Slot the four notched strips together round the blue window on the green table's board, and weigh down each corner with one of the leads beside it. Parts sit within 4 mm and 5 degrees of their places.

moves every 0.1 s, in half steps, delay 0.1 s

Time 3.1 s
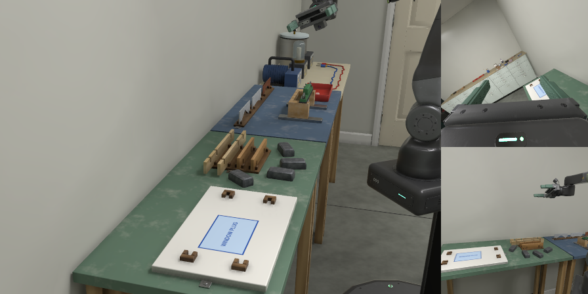C522 R562552629462507408417542537110e666522643

hold
B502504500
B507515500
R501500494 B513529500
B518541500
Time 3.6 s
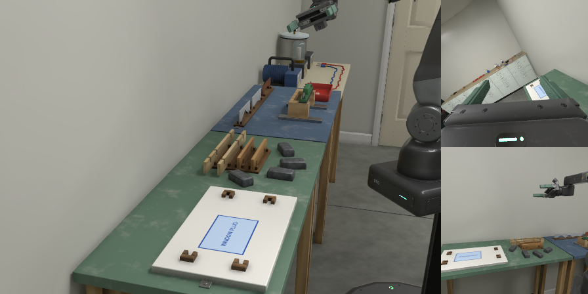C522 R562552623462507408417542537110e666522636

B521548500
B522550500
R498500502 B520548500
B517541500
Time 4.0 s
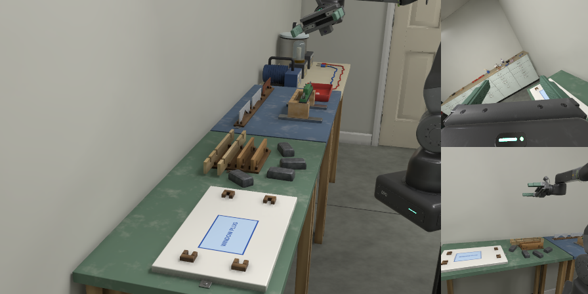C522 R562553598462507408417542537110e666522613

B513530500
B507515500
hold
hold
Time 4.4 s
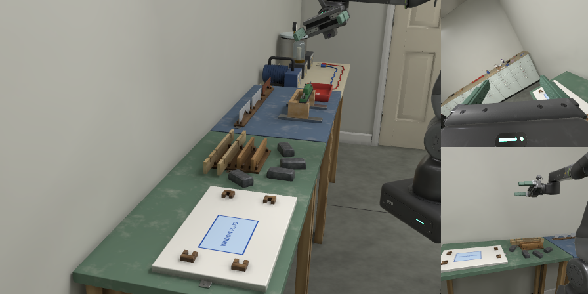C522 R562553588462507408417542537110e666522603

hold
hold
hold
hold
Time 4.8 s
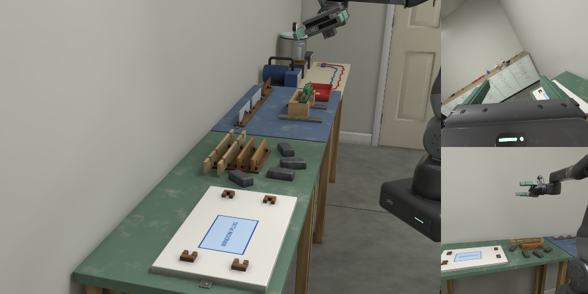C522 R562552589462507408417542537110e666522604

hold
hold
R500508498e500508500
R500522498e500524500
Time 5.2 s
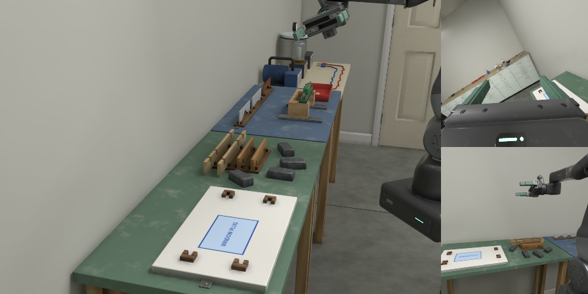C522 R562553589462507408417542537110e666523604

R502538500e500538500
R502548500e498542500
R500552500e496540501
R500546498e498540500
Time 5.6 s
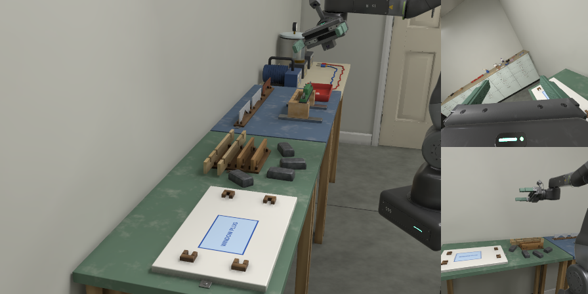C522 R562563589462507408417542537110e665531604

R500540498e500540500
R502536498e502540500
R502536500e502540500
R502538500e500540500
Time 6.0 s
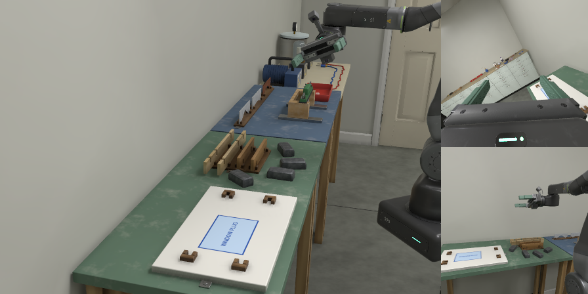C522 R562572589462507408417542537110e666540604

R500534500e500540500
R500522498e504536499
hold
hold
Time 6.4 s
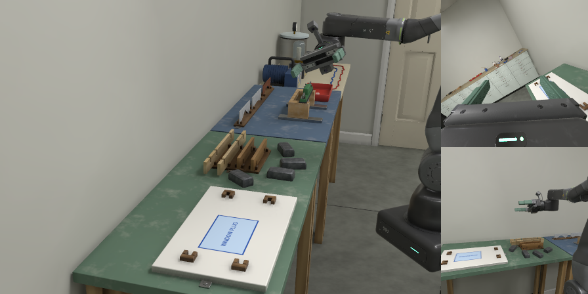C522 R562577589462507408417542537110e666547604

hold
hold
hold
R489516520502500500460
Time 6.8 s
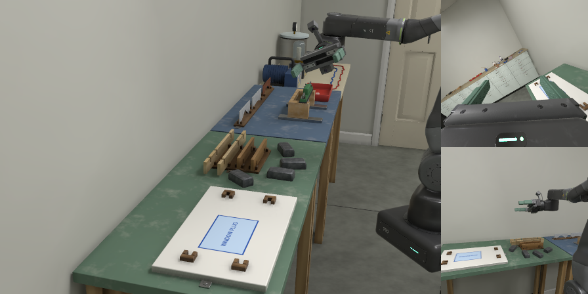C522 R562577589462507408417542537110e666547604

R476532542504500501460
R465546560508498501460
R458556569514496502460
R455560576523496503460
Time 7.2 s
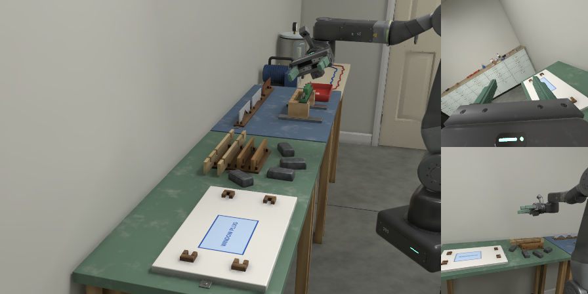C522 R555587602464513408416539538070e653548611

R457562577527496504464
R457562575529494504500
R457562575529492504500
R457562575529492504500
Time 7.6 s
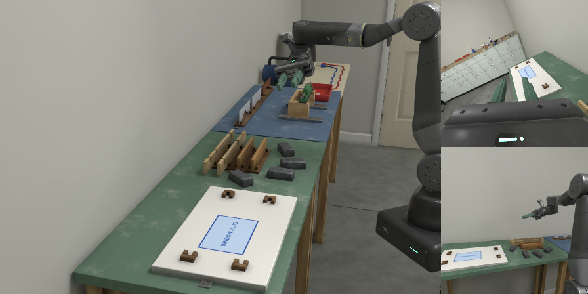C522 R545601619468531411413528541034e638552621

R457560575529492504500
R459560575529492506500
R459560577529492506500
R457560577529490504500
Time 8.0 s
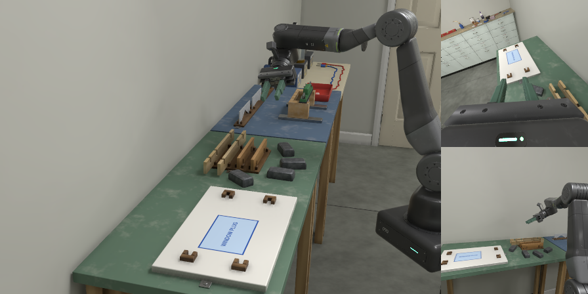C522 R535615637472549418410516540034e624558630

R457560577527490504500
R459560577527488504500
R459560577529488504500
R457562575527490502500
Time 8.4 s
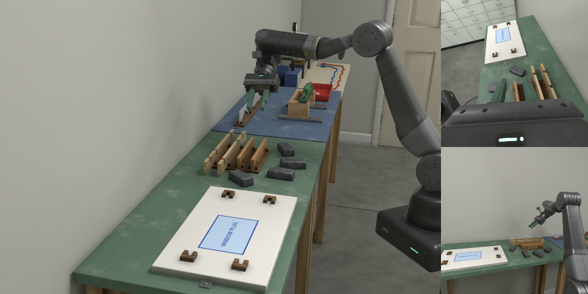C522 R526628655478565428406506534034e610569639

R458564571525490502500
R458568567519492503500
R458568559512494502500
R469560535
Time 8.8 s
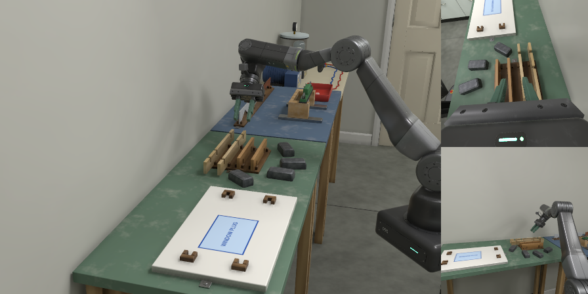C522 R516644671482575436404500528034e597582648

R481548511
R493528497
R499514494
R501502496
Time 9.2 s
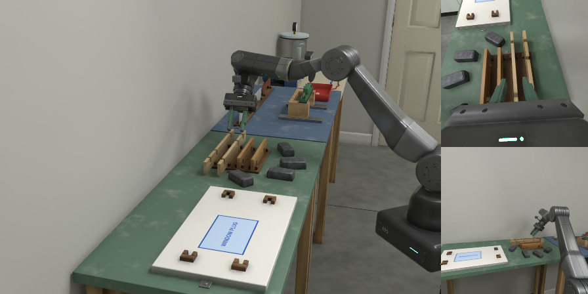C522 R513651672482575436404500528034e594586649

hold
hold
hold
hold
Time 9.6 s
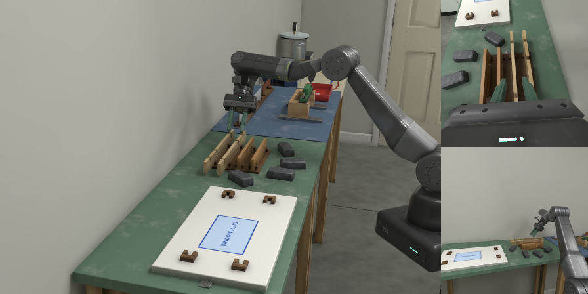C522 R513651672482575437404500528034e594586649

R504496497
R506496497
hold
hold
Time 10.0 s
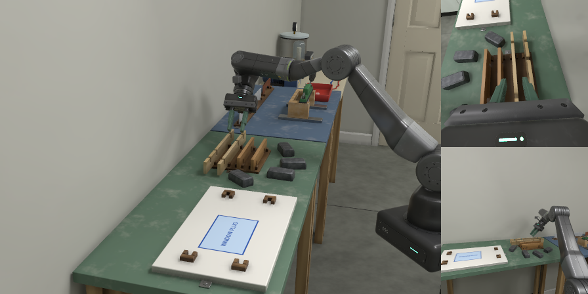C522 R513651671482575437404500528034e594586649

R502498500
hold
R499512492502500500500
R495534481
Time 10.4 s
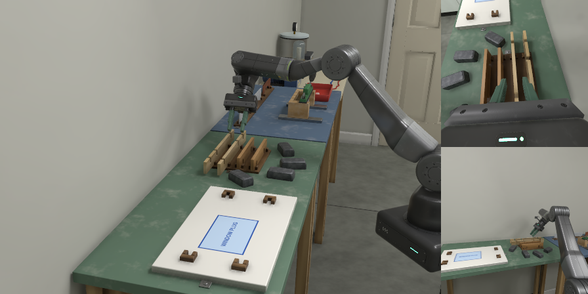C522 R513652671482575437404500528034e594586649

R493550471
R493554469
R494548473
R497536478
